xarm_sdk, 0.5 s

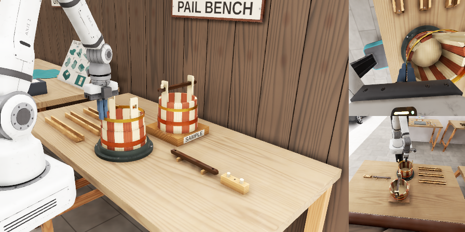R 438 97 158, -2 0 -100, 98 -19 -2, 2. Base. Camera -257 -725 547, 76 55 -35, 59 -81 1
arm.set_servo_cartesian([437.7, 96.8, 158.2, -178.9, 0.4, 79.0])
arm.set_gripper_position(15)
base.move(0.0, 0.0, 0.0)

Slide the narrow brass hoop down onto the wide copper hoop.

arm.set_servo_cartesian([438.4, 95.9, 155.3, -178.9, 0.0, 79.0])
arm.set_gripper_position(116)
base.move(0.2, 0.0, 0.0)
